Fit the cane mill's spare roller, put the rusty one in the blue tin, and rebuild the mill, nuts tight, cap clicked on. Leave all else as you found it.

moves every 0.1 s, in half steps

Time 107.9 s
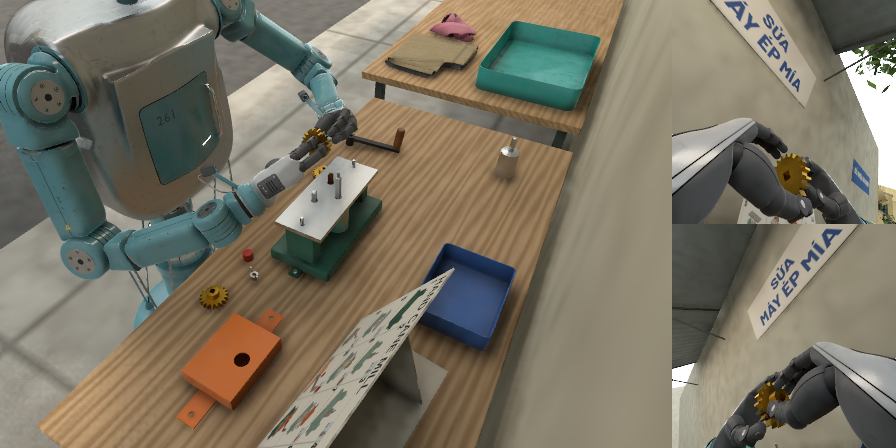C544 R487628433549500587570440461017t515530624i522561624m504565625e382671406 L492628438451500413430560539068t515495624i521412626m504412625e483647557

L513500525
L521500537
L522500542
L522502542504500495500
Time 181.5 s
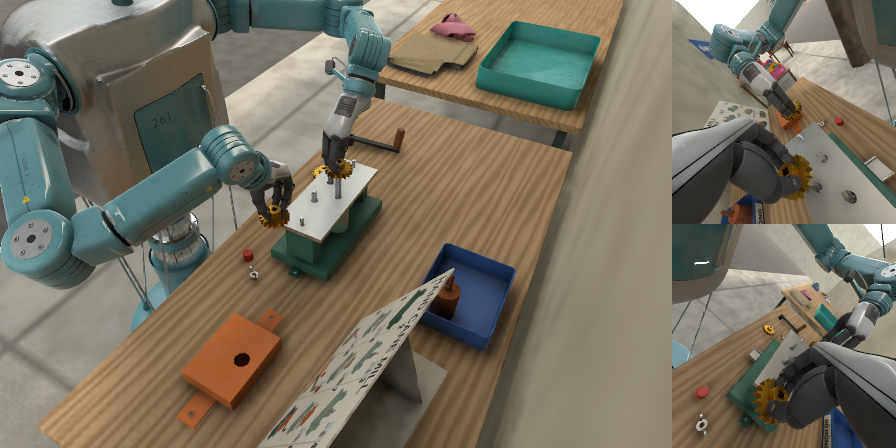C544 R469653415500600500549500587018t516530624i522563625m505564625e400623360 L501647446500600500543500590017t516468624i521437625m504435625e504605537

L501510503
L499510502
L500510500
L500510500
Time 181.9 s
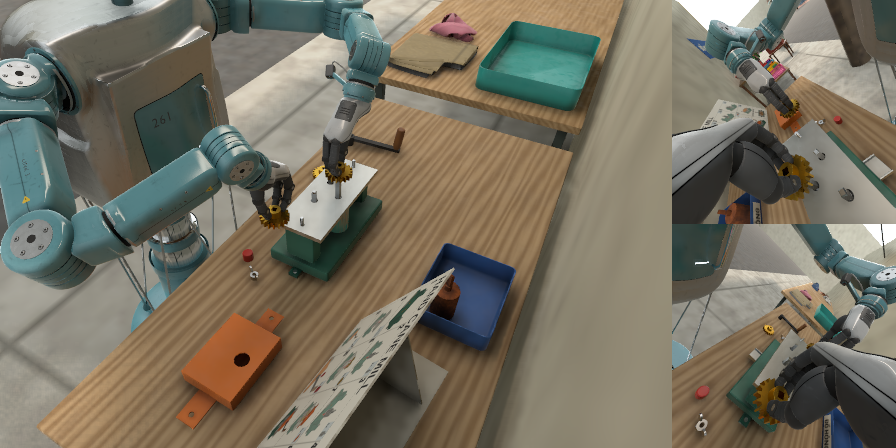C544 R469653415500600500549500587018t516530624i522563625m505564625e400623360 L501649447500600500543500590017t516468624i521437625m504435625e504607537

L500510500
L500510500
Rt502519494m500491496 L500510500
L500510500
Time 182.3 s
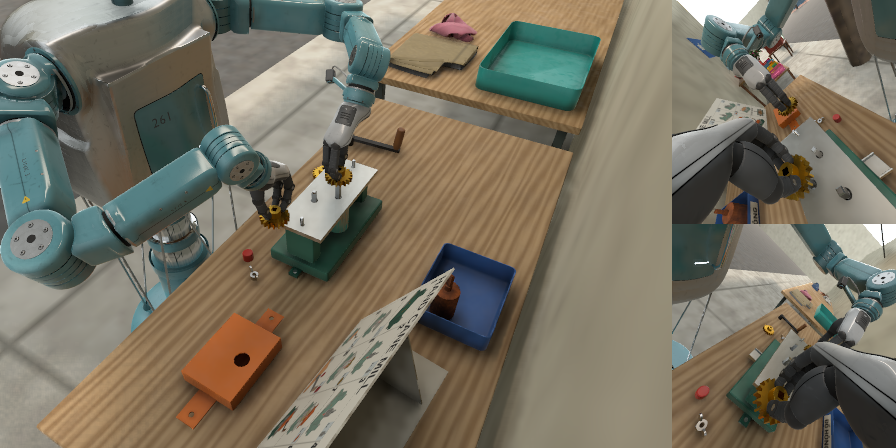C544 R469653415500600500549500587018t516530624i522563625m504563625e400623360 L501651447500600500543500590017t516468624i521437625m504435625e504608537

L500510500
L500508500
L500508500
L500510500
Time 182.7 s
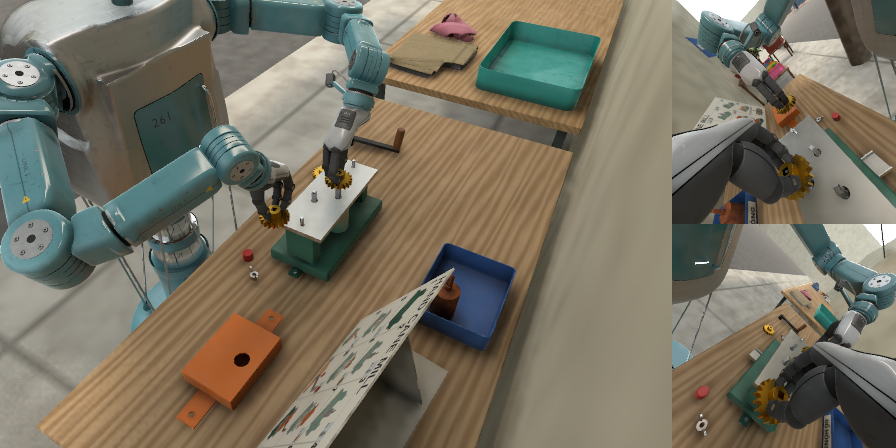C544 R469653415500600500549500587018t516530624i521563625m504563625e400623360 L501654447500600500543500590017t516468624i521437625m505435625e504609537

L500510500
L500510500500498500500
L500510500
L500510500
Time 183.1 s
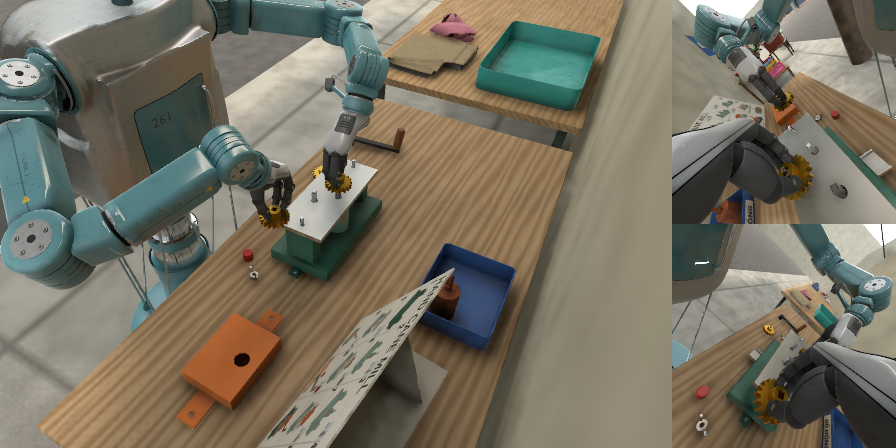C544 R469653415500600500549500587018t516530624i521563625m504563625e400623360 L501656447500600500542500591017t516468624i521437625m505435625e503610538

L500510500
L500510500
L500510500
L500510500
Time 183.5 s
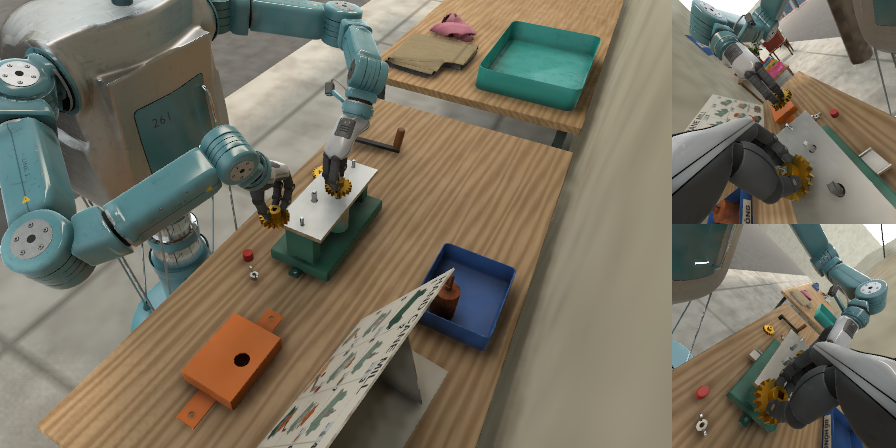C544 R469653415500600500549500587018t516530624i521563625m504563625e400623360 L501659447500600500542500591017t516468624i521437625m505435625e503612538

L500510500t500480493m500509497
L500510500
L500510500
L502510501
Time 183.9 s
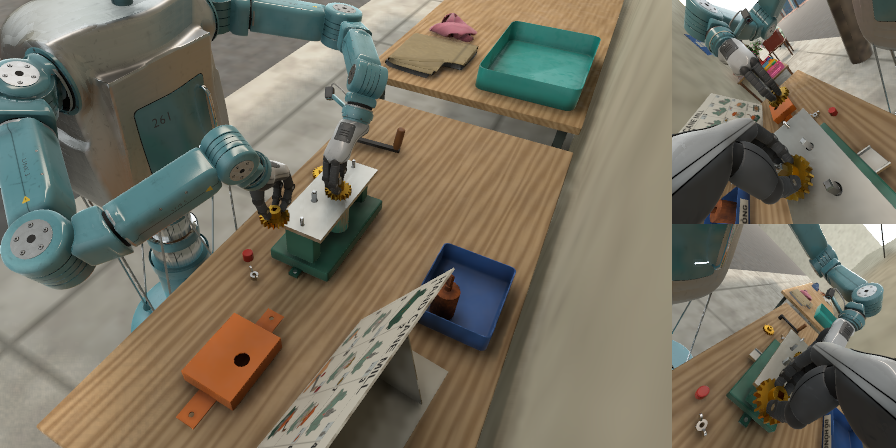C544 R469653415500600500549500587018t516530624i521563625m504563625e400623360 L501661447500600500542500591017t516469624i521437625m504435625e503613538

L502510501
L500510500
L500510500
L502510501
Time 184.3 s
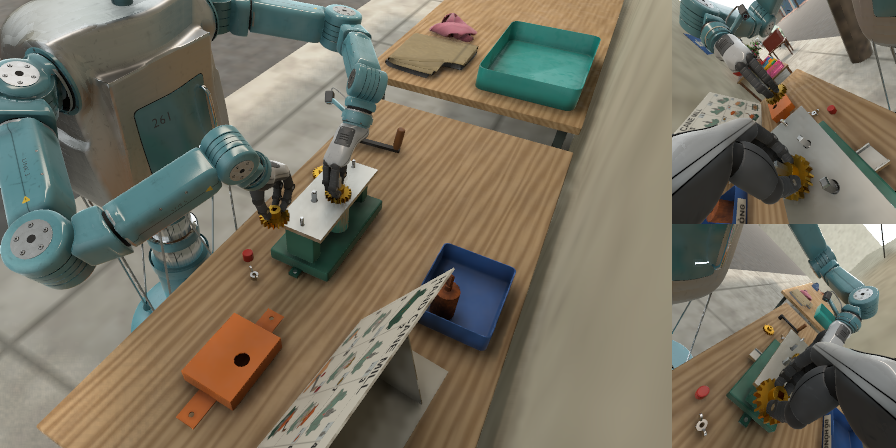C544 R469653415500600500549500587018t516530624i521563625m504563625e400623360 L501664447500600500542500591017t516468624i521437625m504435625e503614538

L502506501
hold
hold
Lt500489497i500508498m500505498
Lt500499500i500501500m500501500
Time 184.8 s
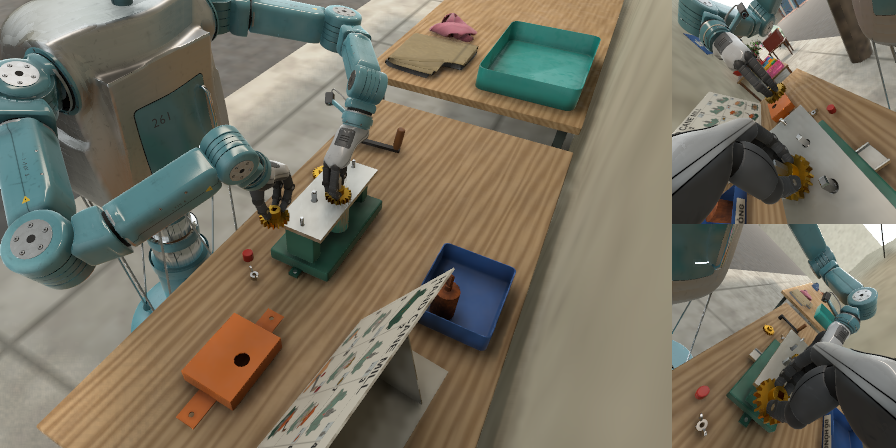C544 R469653415500600500549500587018t516530624i521563625m504563625e400623360 L501664447500600500542500591017t516469624i521437625m504435625e503614538

Lt500501500i500499500m500499500
L500498500t500501500i500499500m500498500
Lt500502500i500498500m500498500
L500490500t500502500i500498500m500498500
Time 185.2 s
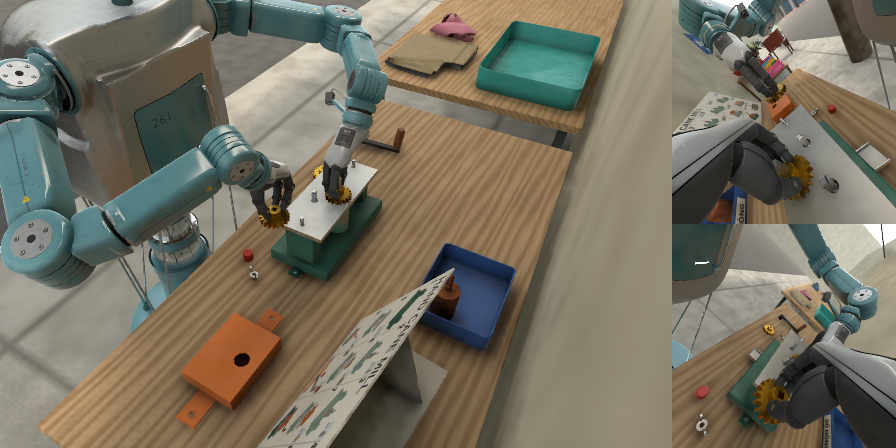C544 R469653415500600500549500587018t516530624i521563625m504563625e400623360 L501664447500600500542500591023t516471624i521434625m504432625e503614538

L498458504t499508500i499492500m500494500
R502498505 L498428510500502500500i500493500e505462509
R519498532 L497430527500510500500
R541500563500498500500 L495448548500522500500t500503500i500499500
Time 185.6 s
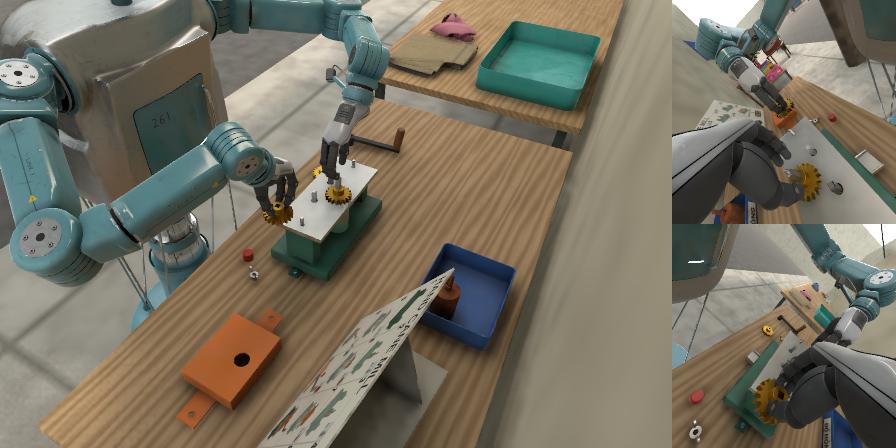C544 R472653420500600500549500587018t516530624i521563625m504563625e403623361 L500651451500600500547500588036t515478624i521427625m504427625e503608540

R555500581 L495476565500530500500
R557498587 L493498573500536500500
R550498582 L489510578502538501500
R544502570 L489514582502538501500
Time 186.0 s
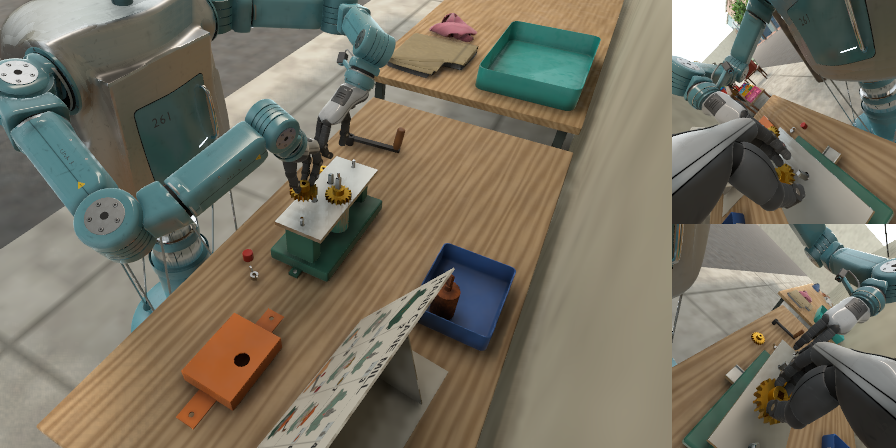C544 R484653438499600500548500587018t516530624i521563625m504563625e418624373 L499650467500600499568500573037t515480624i521427625m504427625e501609549

R533512551 L491516585502538501500
R519522532501498498500 L491518585501538503500
R507518514 L489518582499538502500e484494543
L490520580502540501500e483494541
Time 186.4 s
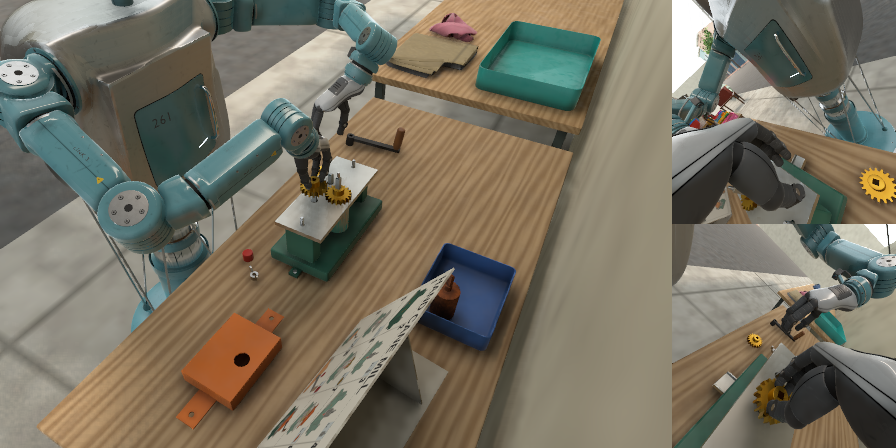C544 R488657444500600500548500588018t516530624i521563625m504563625e424625379 L497654483500600499584501554037t515480624i521427625m504427625e498609560

L492522577502538501500
L493530569502538501500
L494544560502534501500
L495556554501528498500
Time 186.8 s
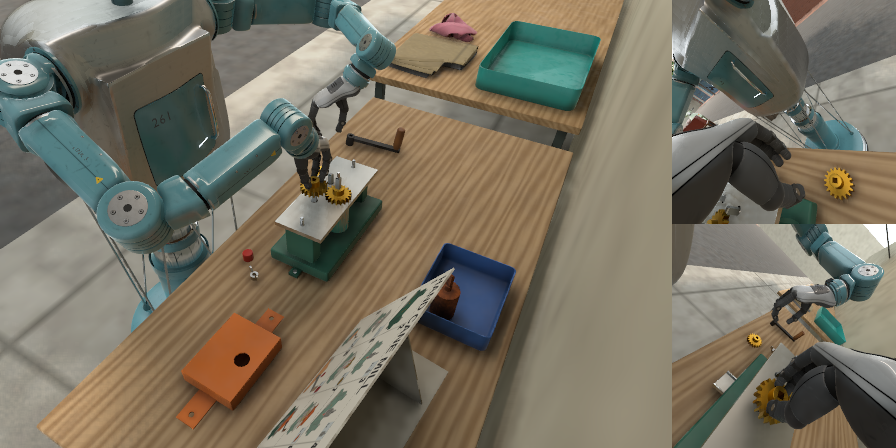C544 R488657443500600500548500588018t516530624i521563625m504563625e424625379 L495662500499600499597501526037t515480624i521427625m504427625e494610566

L495576543501516498500
L496592531
L498592516
Rt501519494i499487496 L500578504500500500500
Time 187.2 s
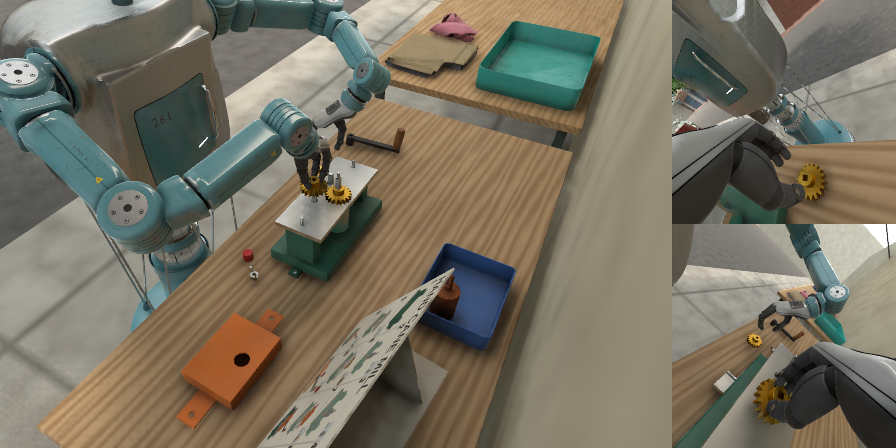C544 R488657443500600500548500588018t516530624i521563625m504563625e424625379 L495680505500600500598500521037t515480624i521427625m504427625e492616569

L500544500
L500514500
hold
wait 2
R500502500 L496502498
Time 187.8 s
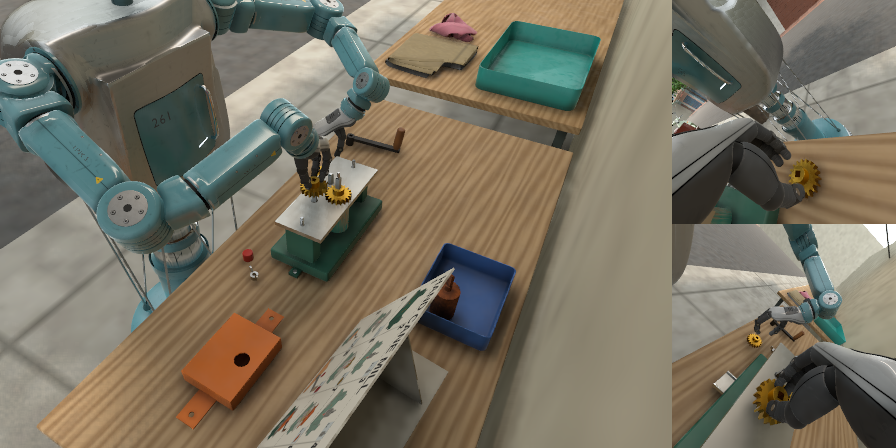C544 R488657443500600500548500588018t516530624i521563625m504563625e424625379 L495684505500600500598500521037t515480624i521427625m504427625e492618568

R502506501 L494506498
R500510500 L494510498500502500500
R500510500 L494510498
R500510500500502500500 L493508497500502500500
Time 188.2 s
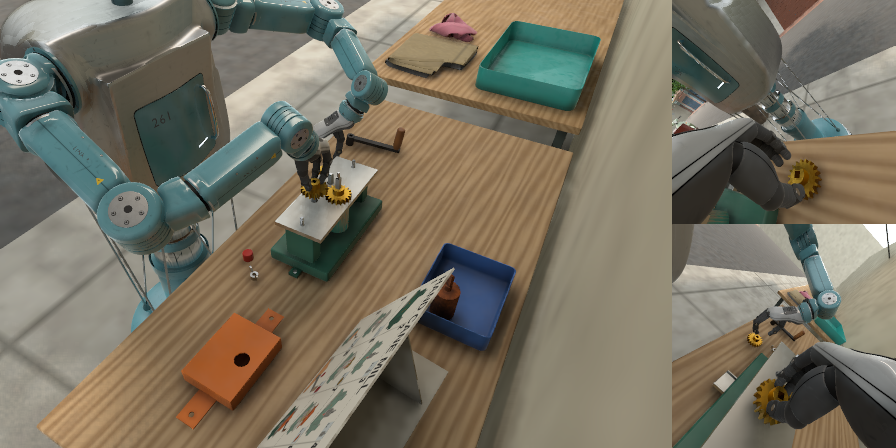C544 R488658443500600500548499588018t516530624i521563625m504563625e423626379 L494686505500600500598500521037t515480624i521427625m504427625e492619568

R500514500 L492508499e503496497
R500500500500500500500 L500500500e500500500
L506496500
hold
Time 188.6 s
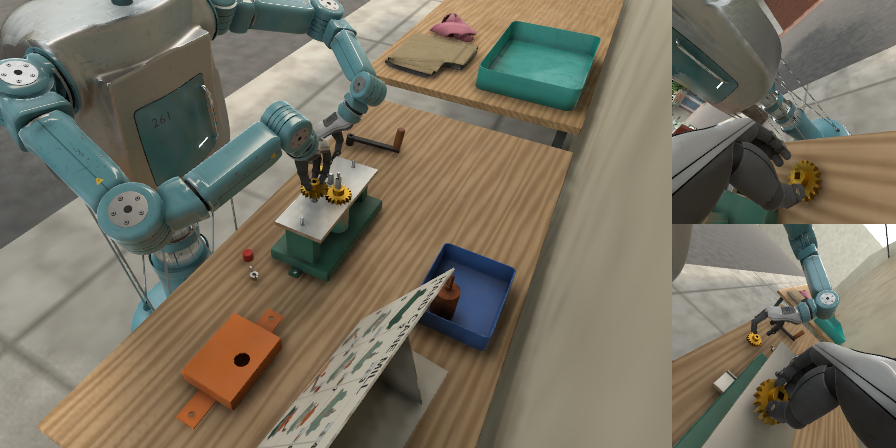C544 R488658443500600500548500588018t516530624i521563625m504563625e423626379 L493686505500600500598500520037t515480624i521427625m504427625e492619568

R500500500500502500500
hold
hold
hold
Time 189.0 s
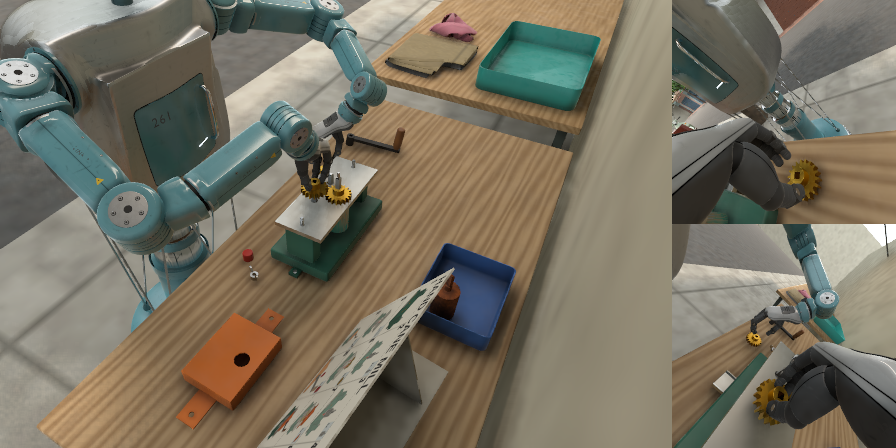C544 R488658444500600500549500587018t516530624i521563625m504563625e423626379 L493686505500600500598500520037t515480624i521427625m504427625e492619567

R501500498500494500500 L500502500
R501500498500488500500 L498508499
R500500500500496500500 L498510499
R500500500500512500500 L498510499
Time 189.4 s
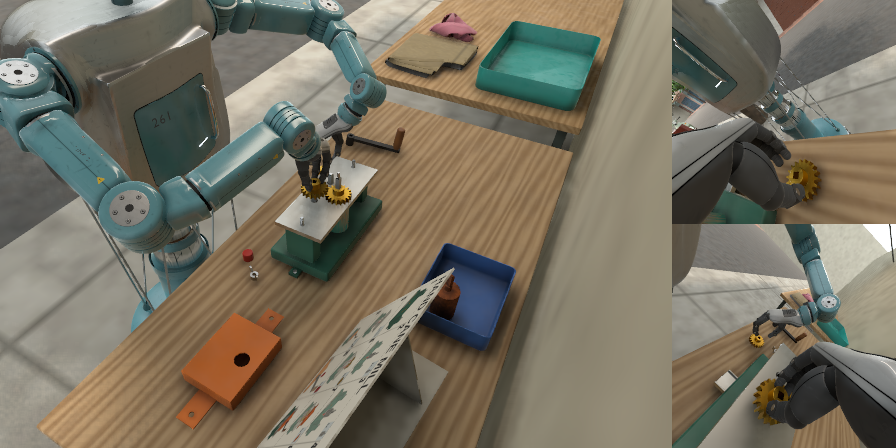C544 R488658443500600500545500589018t516530624i521563625m504563625e424626379 L493688505500600500598500520037t515480624i521427625m504427625e492619567

R500502500500520500500 L498510499500502500500
R500500500500520500500 L498510499
R500500500500508500500 L498510499
R500502500500492500500 L498512499
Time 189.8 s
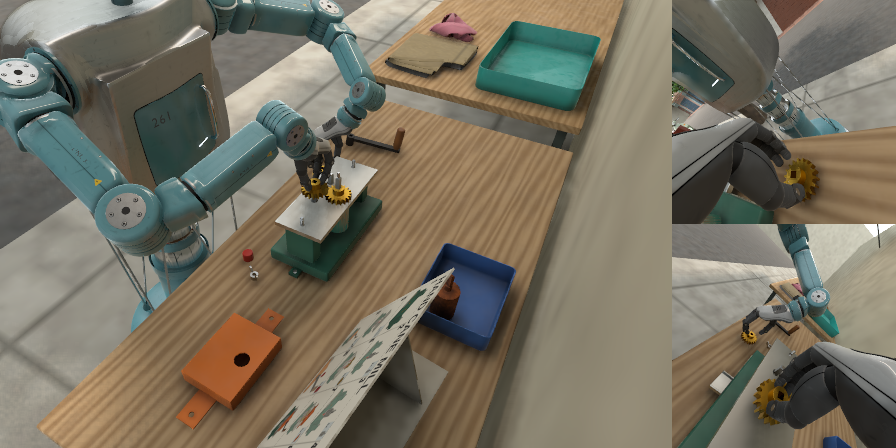C544 R488658443500600500556500583018t516530624i521563625m504563625e423626378 L493689504500600500598500519037t515480624i521427625m504427625e492620567

R500504500500486500500 L497512501
R500508500 L498510499
R500514500 L498510499
R498518499 L498510499
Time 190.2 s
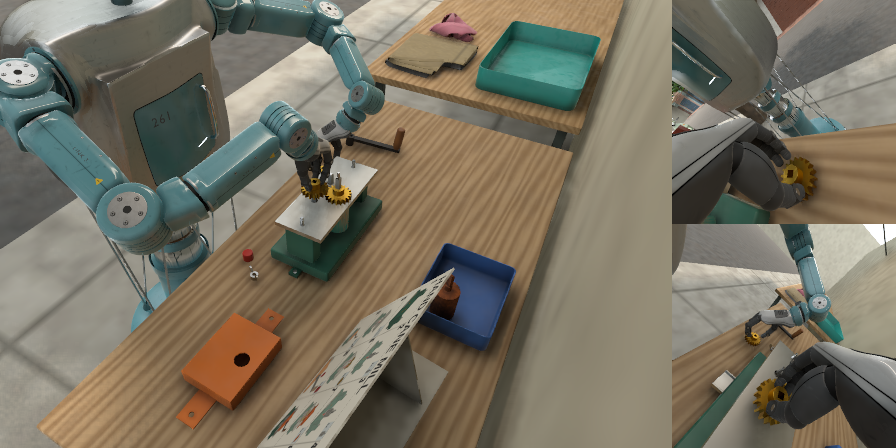C544 R488658443501600500550499587018t516530624i521563625m504562624e423626379 L492692504500600500598500519037t515480624i521427625m504427625e491621566

R500498500 L503498499
hold
hold
hold
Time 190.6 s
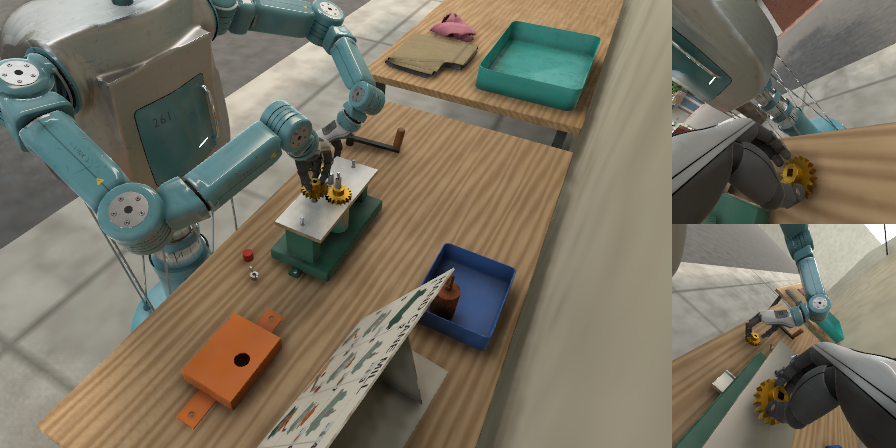C544 R488658443500600500550500587018t516530624i521563625m504563625e423626379 L492692504500600500598500519037t515480624i521427625m504427625e492621566

R500500500
hold
R500500500500496500500
R498500499500486500500t501520493i499488495m501493497 L499502502501502498500
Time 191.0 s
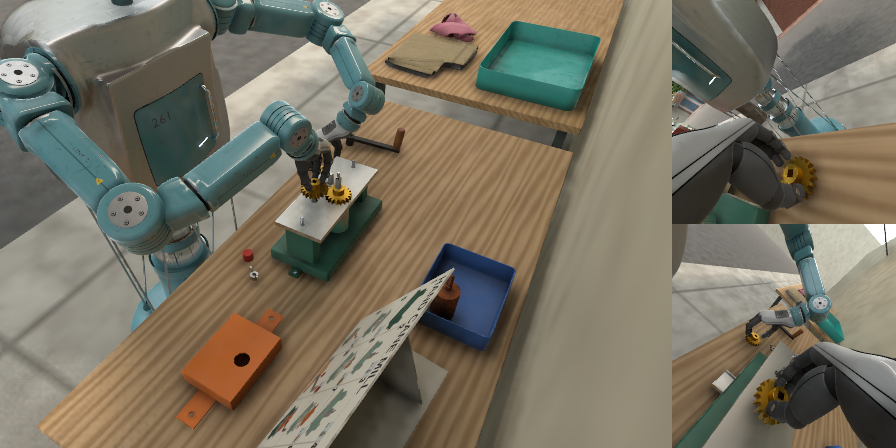C544 R488658443500600500549500587018t516530624i521563625m504563625e423626379 L492692504500600500598500519037t515480624i521427625m504427625e491621566

R500500500500478500500 L497504501
R500500500500474500500 L498506499
R500500500500476500500 L498506499
R500500500500482500500 L498508499
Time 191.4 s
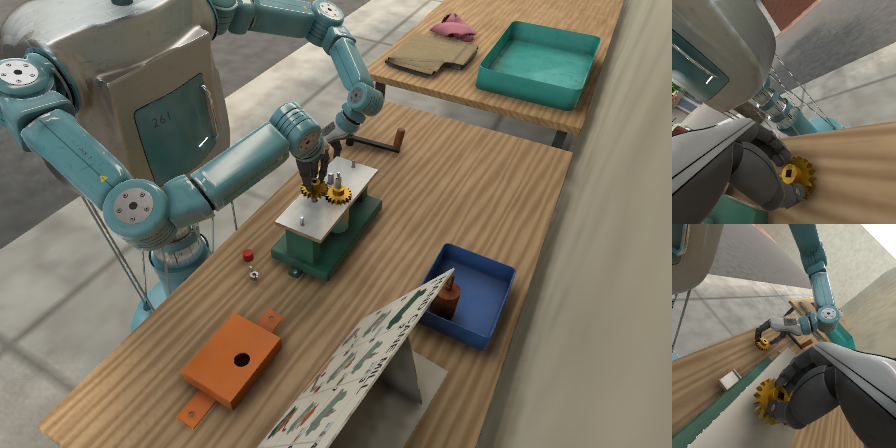C544 R488658443500600500533500594018t516530624i521563624m505563625e425625381 L492693504501600500598499518037t515480624i521427625m504427625e491622566

L498508499
R500500500500510500500 L500506500
R500500500500524500500
R500500500500530500500
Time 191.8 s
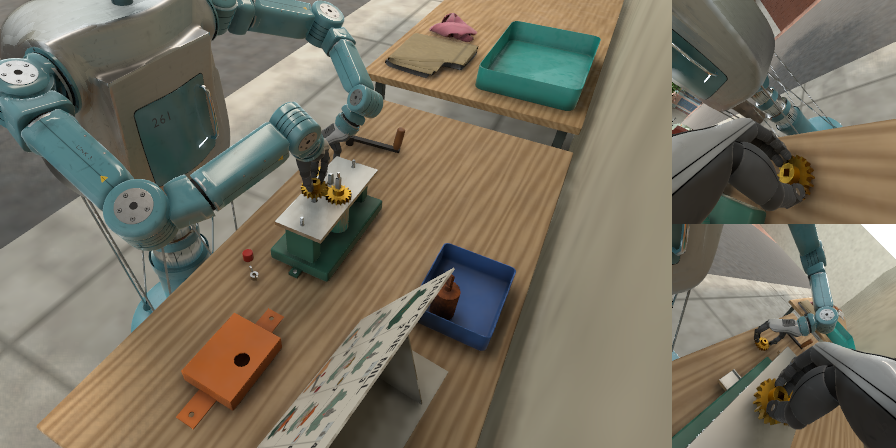C544 R488658443500600500538500593018t516530624i521563624m505563625e425626380 L492694504501600500598499518037t515480624i521427625m504427625e491622566

R500500500500530500500
R499500502500528500500
R499500502500516500500
R500498500500498500500
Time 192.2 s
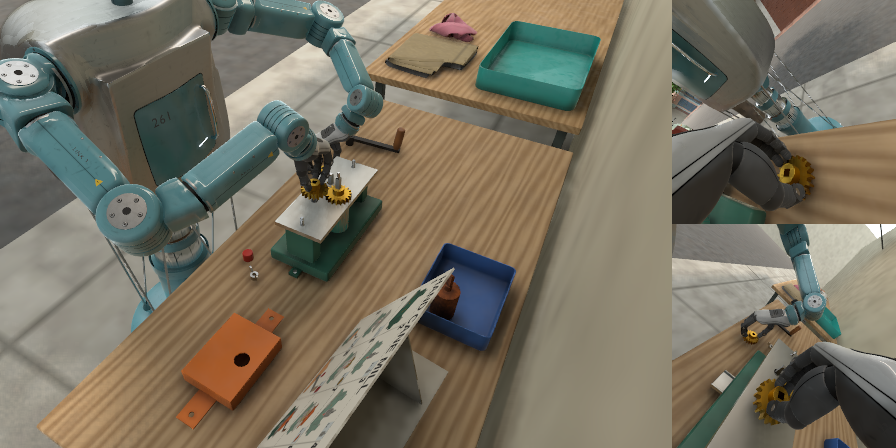C544 R488658443500600500554500584018t515530624i521563624m505563625e423626378 L492694504501600500598499518037t515480624i521427625m504427625e491622566

R500498500500484500500
R500498500500480500500
R500500500500482500500
R500506500
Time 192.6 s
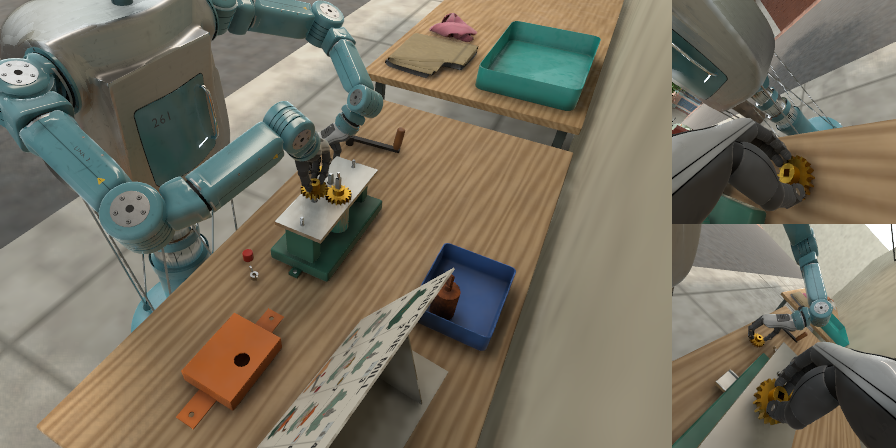C544 R488658443500600500543500590018t515530624i521563624m505563625e424626380 L492694504501600500598499518037t515480624i521427625m504427625e491622566

R500510500
R499512502
R501512503
R502510501
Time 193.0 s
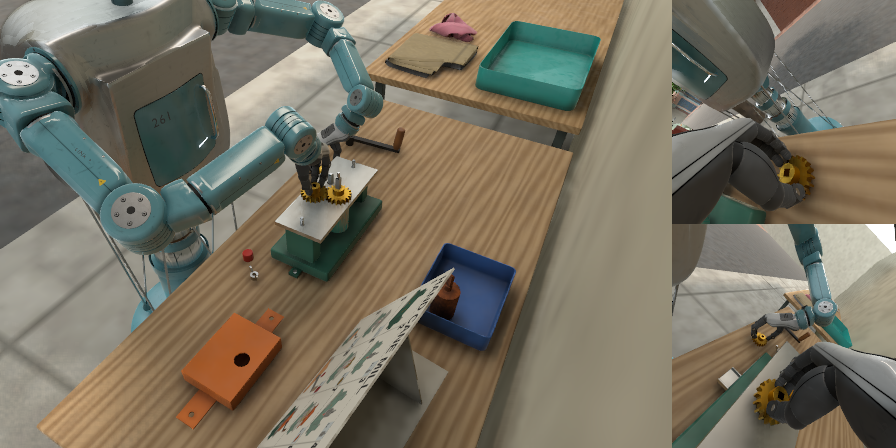C544 R488661443500600500543500590018t516530624i521563624m505563625e424627380 L492694504501600500598499518037t515480624i521427625m504427625e491622566

R499510502
R499510502
R501510503
R502510501
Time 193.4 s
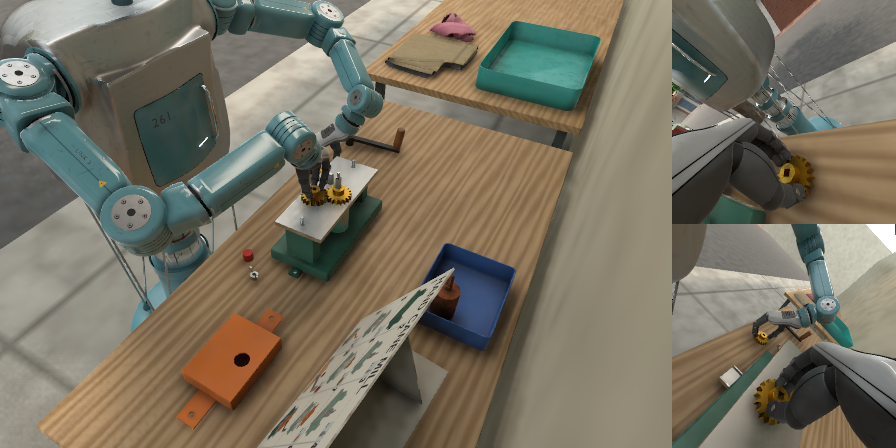C544 R488663443500600500543500590018t516530624i521563624m505563625e423628380 L492694504501600500598499518037t515480624i521427625m504427625e491622566

R499510502
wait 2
L500500500
hold
Rt501513497i499493498m500496499 Lt500496500i500504500m500504500
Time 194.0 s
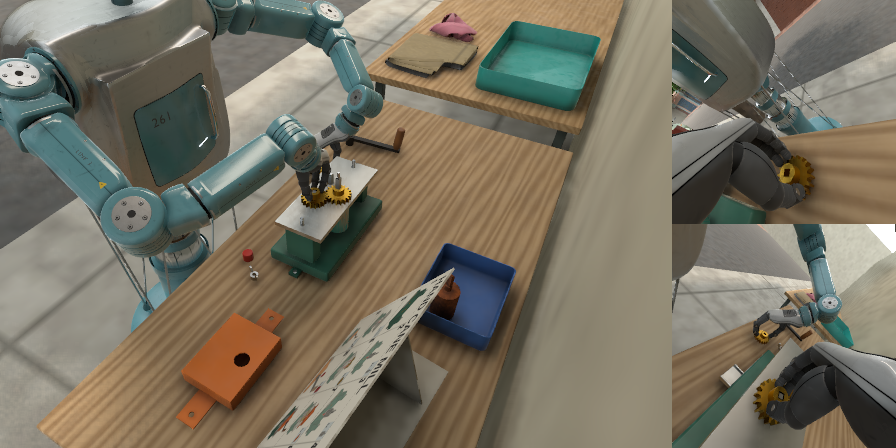C544 R488664443500600500543500590018t516529624i521562624m505563625e423629380 L492694504501600500598499518037t515479624i521427625m504427625e491622566

Rt500502500i500499500m500499500 Lt500495500i500505500m500505500
Rt500499500i500501500m500501500 Li500505500m500505500
Rt500499500i500501500m500502500 Lt500496500i500505500m500505500
R500502500t500499500i500502500m500502500 Lt500497500i500505500m500505500
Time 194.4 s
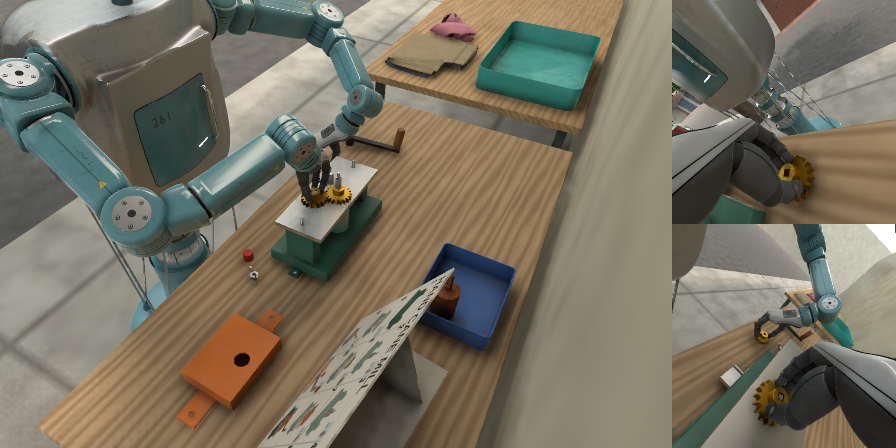C544 R488664443500600500543500590022t515527624i521564624m505564625e423629380 L492694504501600500598499518026t515474624i521433625m504433625e491622566

Rt500498500i500503500m500503500 Lt500497500i500505500m500505500
Rt500493499i500508500m500508500 Lt500496500i500505500m500505500
Rt500488499i500511500m500511500 Lt500501500i500505500m500501500
Rt500492500i500508501 Lt500494499i500504499m500502499
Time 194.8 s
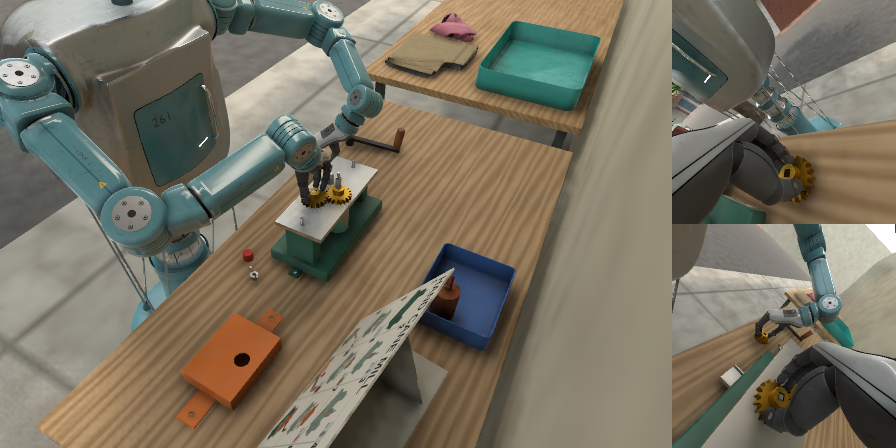C544 R488665443500600500543500590041t515518624i521574624m504574625e423629380 L492694504501600500598499518021t515474625i521438626m504437626e491622566

Ri500505501 Lt501485496i499509497m501505498
Lt502481494i499510496m501506497
Lt501484496i499509497m500505498
R499486497 Lt501484496i500510497m500507498
R496450490
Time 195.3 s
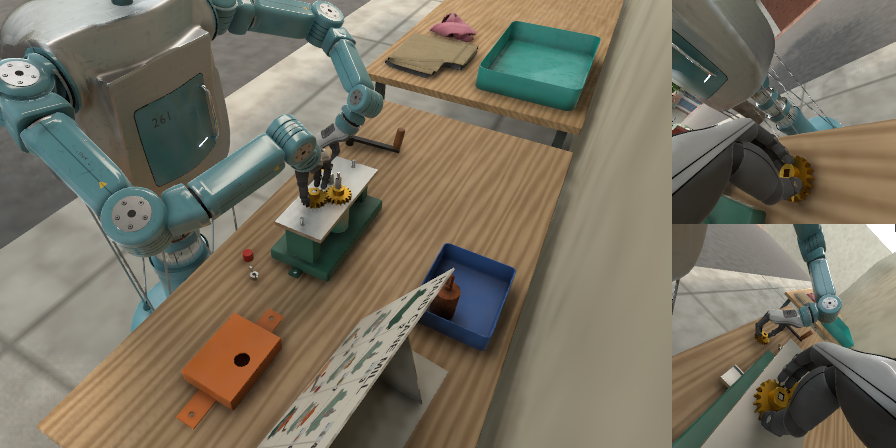C544 R488663443500600500543500590045t515516624i521576625m504577625e423629380 L492694504501600500598499518018t516471624i521439625m504437625e491622566

R490430476502506501500e496464474 L500498500t501484495
R483446458506518502500e474476459 L500494500
R473474439509530504500e450496449 L500486500
R468492426511536505500 L499476497500498500500
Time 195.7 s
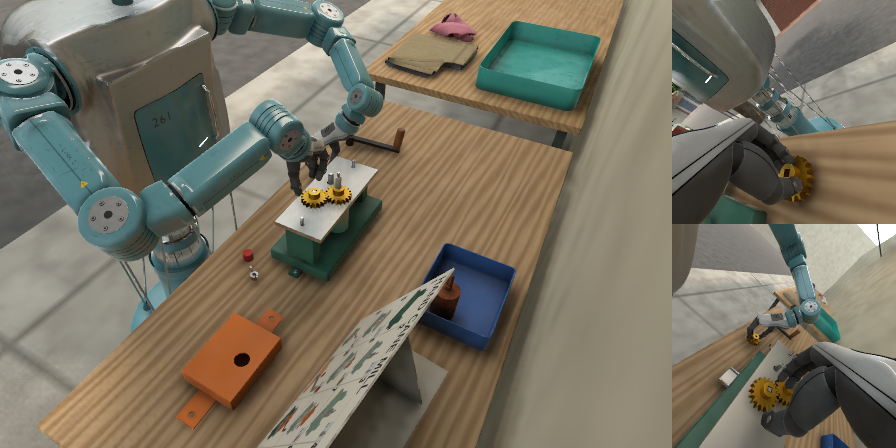C544 R485653437499600502551498586045t515516624i521576625m504577625e417624372 L492693504500600500598500518018t516471624i522439626m504437626e491622566

R465502418512538503500 L498466499500492500500
R464506416509536504500 L500450500500480500500t501483495i499511496
R462506415509536504500 L500438500500472500500t501480494i499513496m501508497
R463506417511536505500 L500430500499466502500t502478492i499514494m501509496
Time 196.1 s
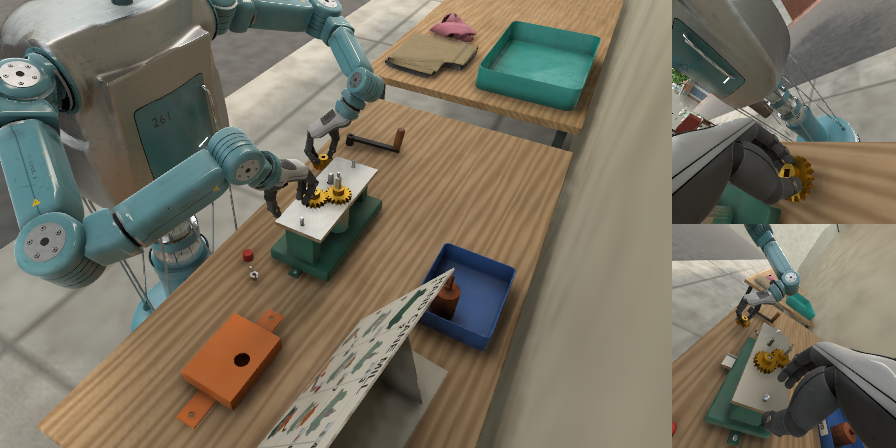C544 R476653417499599512575493566045t515516624i521576625m504577625e400626361 L492683504501600500595499531017t516471624i522439626m504437626e490617571

R464506416511536505500 L500426500499464502500t502477492i499515494
R464504416511538505500 L500424500500464500500
R462504415509538504500 L501428498500464500500i498514495m500509496
R461506417509536504500 L501432492499462502500
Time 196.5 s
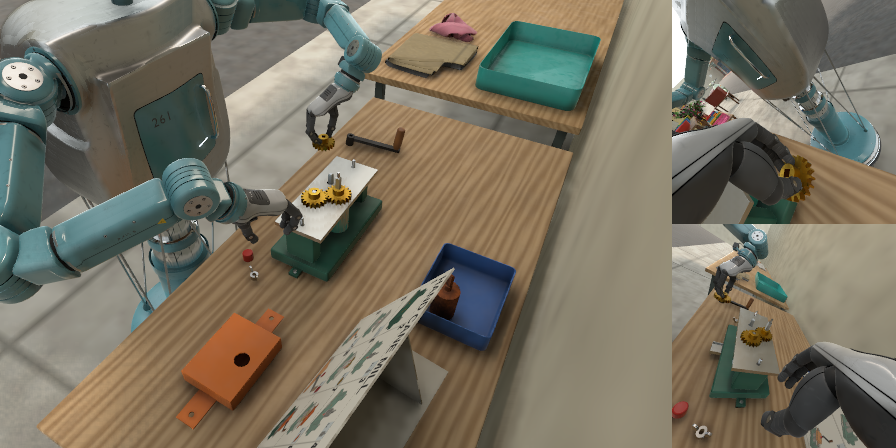C544 R468654399501598520591491541045t515516624i521576625m504577625e381625355 L492667504501600500583499556017t516471624i522439625m504437626e486610578

R463506417511536505500e418474483 L502440486499462502500
R464506416511536505500 L503450477500464500500
R462506415509536504500 L503458467500464500500
R462506415510538502500 L504468454500464500500
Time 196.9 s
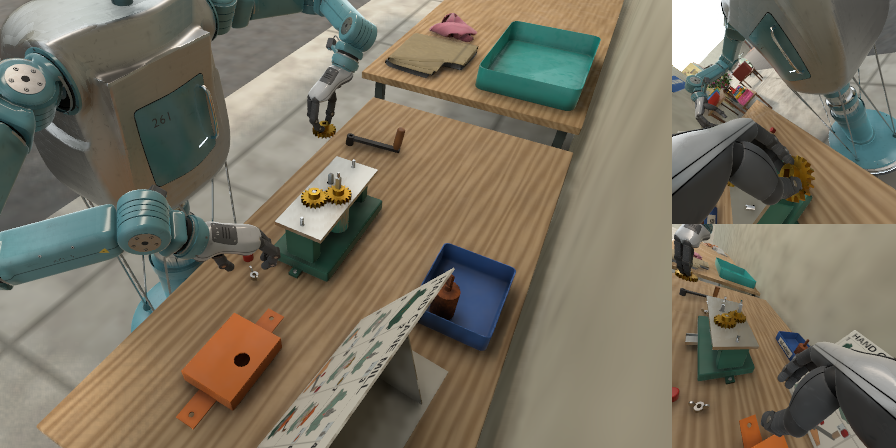C544 R460655381505596527599491515045t515516624i521576625m504577625e364619352 L492656499500600500564500577017t516471624i521439625m504437625e484607581

R463506417510538502500 L505480446500464500500e516496483
R463506417511536505500 L506490438499464502500
R461506417511536505500 L507494431498462499500
R462506415509538504500 L507498427498462499500
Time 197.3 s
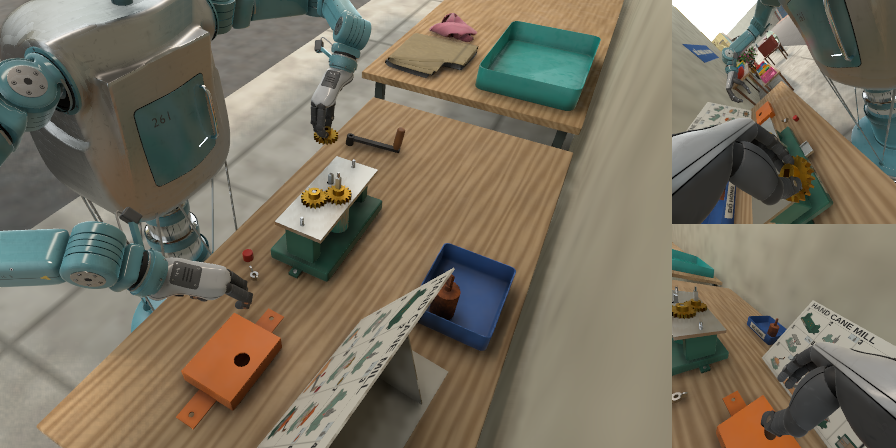C544 R452656363511594533599494486045t515516624i521576625m504577625e351612353 L494653486500600500541500591017t516471624i521439625m504437625e489607575

R465508418509538504500 L507498425500464500500
R466516425509536504500 L507500425500464500500
R469526433509534504500 L507500425498462499500
R472538443509532504500 L507500427498462499500
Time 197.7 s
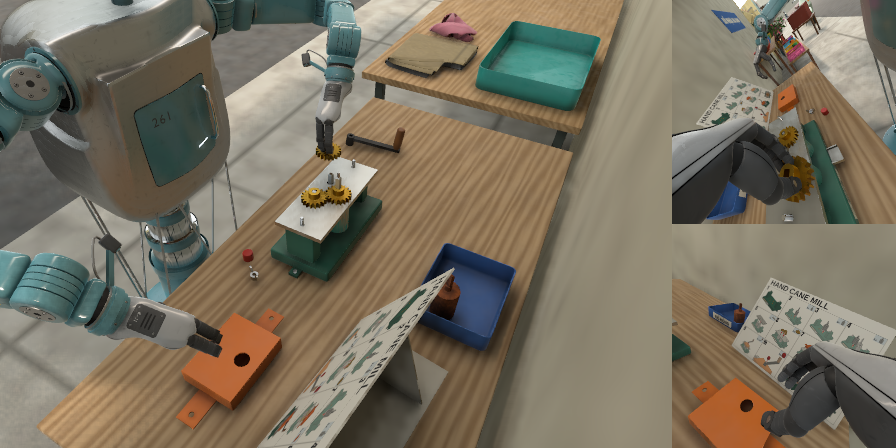C544 R445660347518592536591498459045t515516624i521576625m504577625e344607354 L495653470499600500514500599017t516471624i521439625m504437625e495610564

R477556451507526503500 L505504435498468499500
R481582462 L504518454500476500500
R488596476 L504522474501486498500e508506475
R494592489498500499500 L503514488499494497500
